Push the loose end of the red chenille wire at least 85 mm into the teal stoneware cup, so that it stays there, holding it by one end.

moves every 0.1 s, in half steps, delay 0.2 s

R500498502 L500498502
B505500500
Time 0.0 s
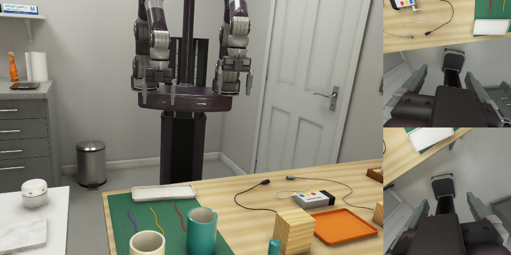C518 R478568529500600500400500497094e461465579 L545555521499600501400499497094e548464581

B518500500
B533500500
B542500500
B542500500
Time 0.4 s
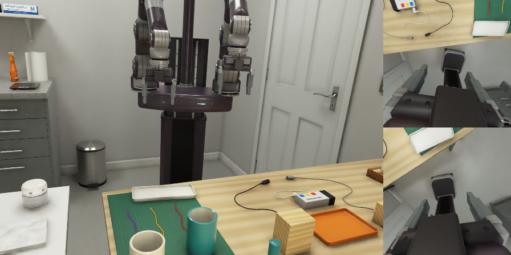C518 R478567528500600499400500497094e461465576 L545554520499600500400499497094e548464578

B533500500
B517500500
hold
hold
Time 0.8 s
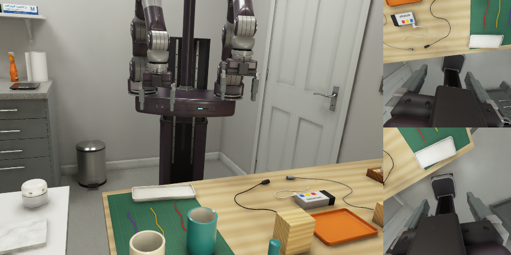C518 R478569508500600501400500497094e461465559 L546555499499600502400499497094e549464562

hold
hold
hold
hold
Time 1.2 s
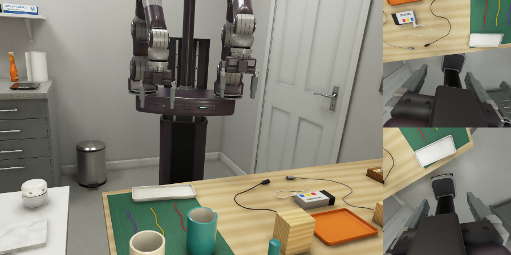C518 R478567511500600499400500497094e461465559 L546554503499600500400499497094e549463561

hold
hold
hold
hold
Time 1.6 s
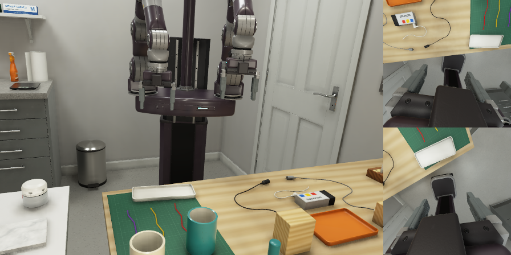C518 R478568509500600500400500497094e461465558 L546555501499600501400499497094e549464561

R502502496
R514510480496498496500
R535530448486494490500
R557554413476490484500
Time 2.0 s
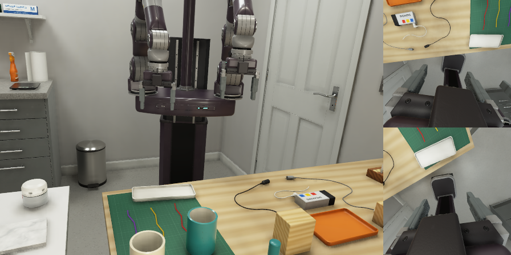C518 R479568508500600500400500497094e461465558 L546555501499600501400499497094e549464561

R574576379468490482500
R578596359458490481500e543578399 Le500498500
R570610355452490485500e545600403 Le500498498
R552614367446494493500
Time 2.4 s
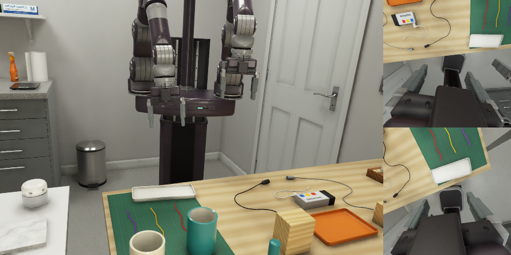C518 R491581488512598483401510490094e467472544 L546555501499600501400499497094e549463561

R531610388446498499500e543614427 Le498500498
R515598414450500505500e535614450 Le498500498
R499576442458500509500e524598470 Le498500498
R492552466470500508500e516570480
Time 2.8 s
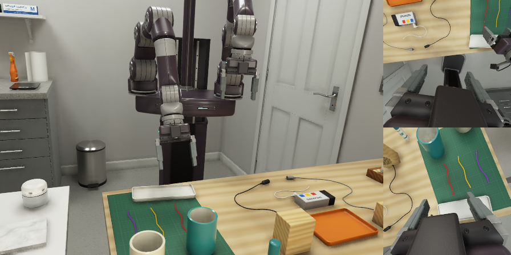C518 R500603463517588456402510483094e476494524 L546555500499600501400499497094e549463561

R492528484482502506500e508542492 Le500502500
Re504518498
R500498500496500500500
R500498502
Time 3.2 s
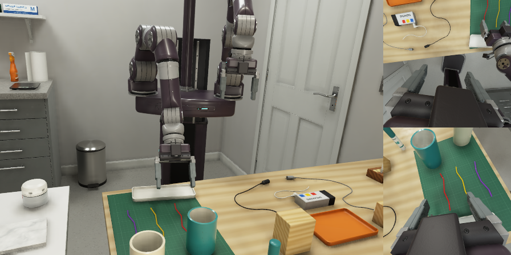C518 R500616454511577438402500483094e480509519 L546555501499600501400499497094e549464561

hold
R498504502500500500464
R500522504
R502540506500500500460
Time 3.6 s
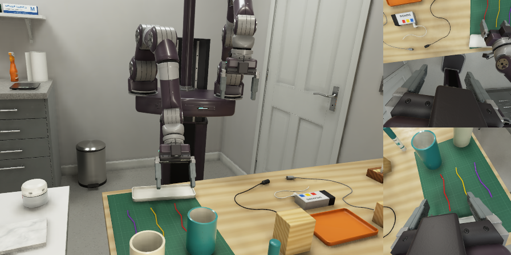C518 R500616454511577437402500482094e480510519 L546555501499600501400499497094e549463561

R502554508500500500465
R500556506
R500548504
R500536504
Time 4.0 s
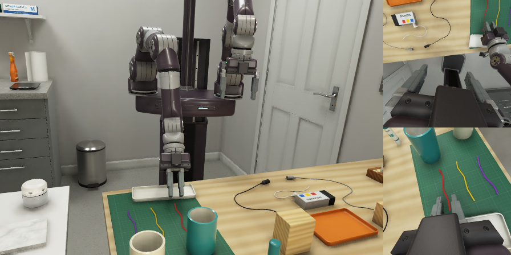C518 R500625455511577437402500482023e482516517 L546555501499600501400499497094e549463561

R500524504
R498514504
hold
R498504502500502500500
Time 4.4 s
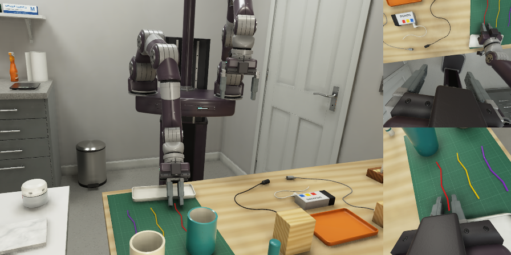C518 R500632455511577437402500482022e483524516 L546555501499600501400499497094e549463561

hold
R498504502500500500478
hold
hold
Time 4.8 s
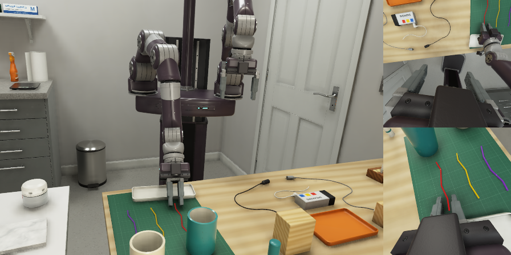C518 R500632455511576436401500483019e483524516 L546555501499600501400499497094e549463561

hold
hold
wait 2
R496504500e496508508 Le500500498
Re492512516 Le500500498
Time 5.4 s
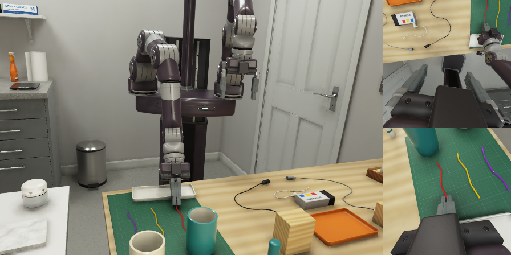C518 R501632455512576436402501483002e483524516 L546555501499600501400499497094e549463561

Re490514520 Le498500500
R496498500e492506518
R496480500e494488514
R496458498502504498500e494468514
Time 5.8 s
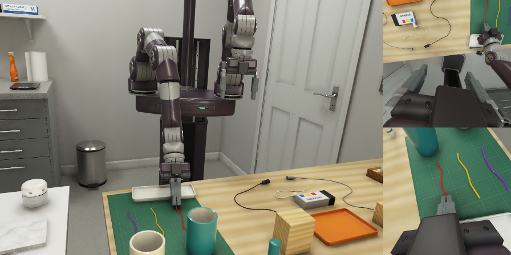C518 R501632455512576436402501483002e481525518 L546555501499600501400499497094e549463561

R498436498504510490500e488448514 Le500496496
R500426496508520480500
R498424492514530468500
R498426488517536460500
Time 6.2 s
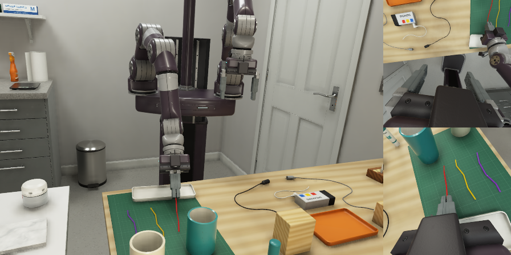C518 R500623455512577438401505488002e480520522 L546555501499600501400499497094e549463560

R500426484519542454500
R502428482521546452500
R504430480523548450500
R506432476523548448500e478488514
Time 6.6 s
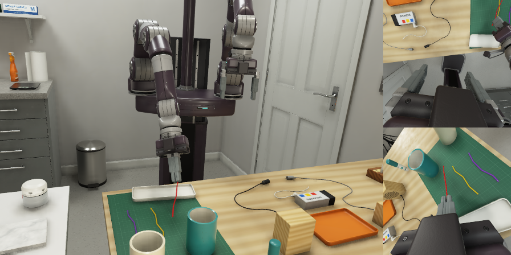C518 R500607452519580443408534517002e474510527 L546555501499600501400499497094e549463561

R510434472521546448500e484480496 Le500502498
R514440468521546450500e490480488
R516444464521546450500e492484482 Le500500498
R521446460521548448500
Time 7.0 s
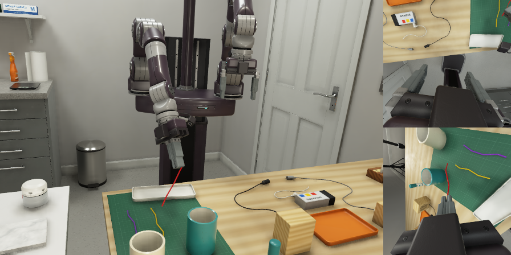C518 R502594446530580448437558552002e469506530 L546555501499600501400499497094e549463561

R523452458521548448500
R527456454519548450500
R529462450519546450500
R533466448519548450500
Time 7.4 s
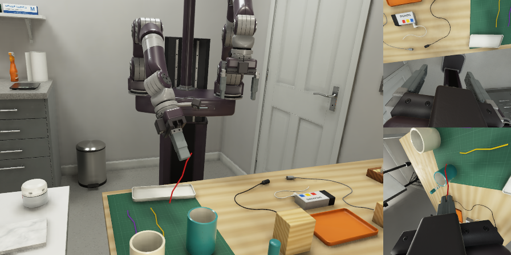C518 R506583437540575448483562577002e468503525 L546555501499600501400499497094e549463561

R535470446519548448500
R535474446519546450500
R533478450517540458500
R529484456512534464500
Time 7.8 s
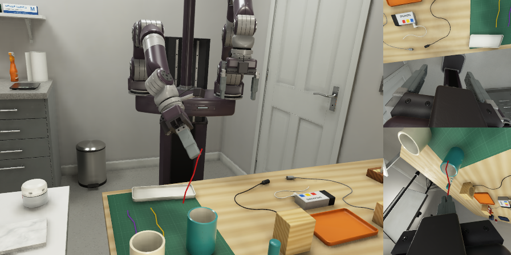C518 R512577428547568444527549583002e470505519 L546555501499600501400499497094e549463561

R522490466508526472500
R514492478506518482500
R506496490502510492500
R502498498
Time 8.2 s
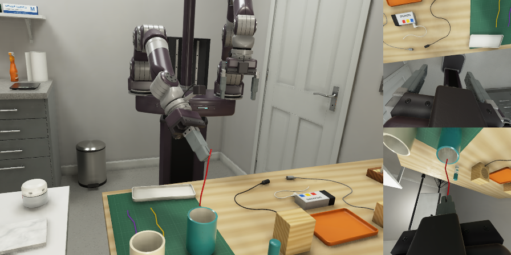C518 R519574418550562439557529577002e472509514 L546555501499600501400499497094e549463561

hold
hold
hold
hold
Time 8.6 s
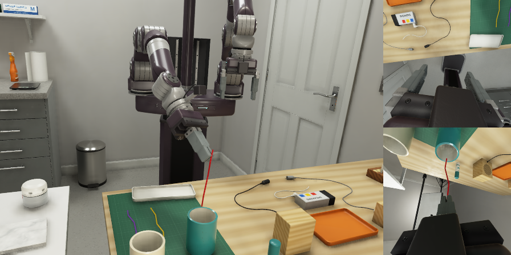C518 R520574416550560438562525574002e473510513 L546555501499600501400499497094e549463561

R498496504
hold
hold
hold
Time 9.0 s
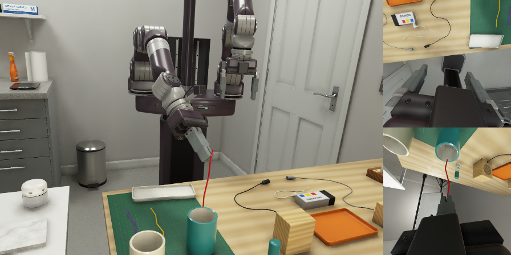C518 R520573417550560438562526574002e473510513 L546555501499600501400499497094e549463561

R498518502
R498538502
R496558500
R496568496
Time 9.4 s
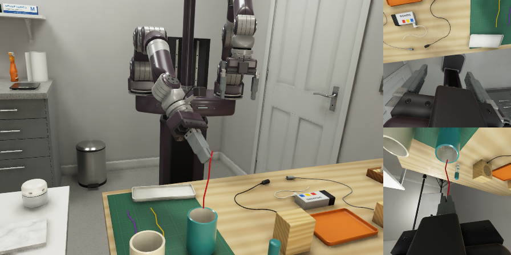C518 R519576417550561438561526575002e473510513 L546555501499600501400499497094e549463561

R494576496
R494574498
R496564498
R496550498
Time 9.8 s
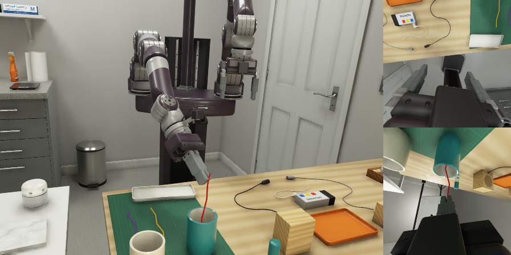C518 R519591415550561438561525575002e473522510 L546555501499600501400499497094e549463561

R496534500
R496520502
R498508502
hold
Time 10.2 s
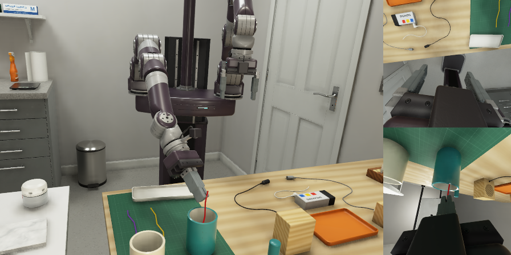C518 R518601415550560438561526575002e473532509 L546555501499600501400499497094e549463561

hold
hold
hold
R500498502500500500524
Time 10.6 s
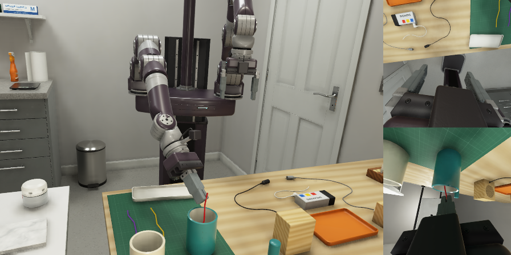C518 R518602415550560438562526574002e473533509 L546555501499600501400499497094e549463561

hold
hold
hold
R498498502500500500514
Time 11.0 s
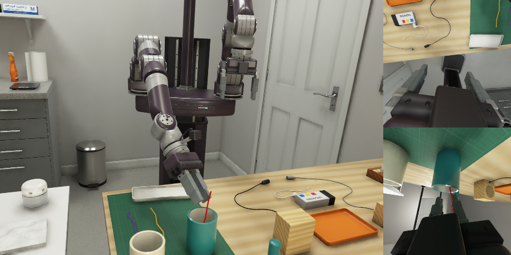C518 R518602415550560438562526575026e473533509 L546555501499600501400499497094e549463561

R494490508
R488478516500500500515
R480460528
R472446538
